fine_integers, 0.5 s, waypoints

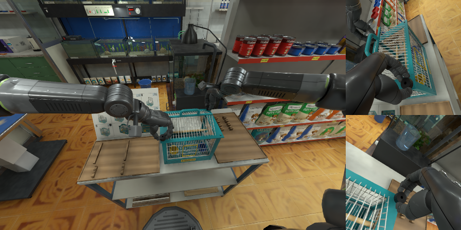R 530 -239 246, -1 1 -100, 100 -5 -1, 17, tips 14 31 124, 24 64 125, 6 63 125, -10 42 56, -22 42 51. L 358 9 248, 0 0 -100, -31 95 0, 18, tips 15 -30 125, 24 -63 126, 6 -62 125, -10 -43 56, -22 -42 51. Base. Head -5 43. Camera 75 -9 629, 73 -6 -68, -9 -100 0
53047,-23931,24580,-22756,-21547,3,1735,1353,3122,12418,2375,6445,12501,613,6267,12497,-1010,4203,5605,-2202,4199,5086,35801,911,24754,4917,-30998,-43,1779,1505,-2984,12485,2424,-6285,12574,609,-6241,12474,-1033,-4310,5577,-2181,-4173,5109,0,0,0,-861,7509

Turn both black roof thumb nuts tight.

53166,-23670,24626,-29709,-10304,14,312,1748,4207,12126,2277,5867,12343,568,5889,12368,-1059,4157,5663,-2165,4201,5069,35994,1061,24659,-8680,-30191,-43,320,1623,-4348,12134,2303,-5557,12368,600,-5823,12302,-1072,-4373,5539,-2142,-4170,5109,-87,44,1,-854,7491
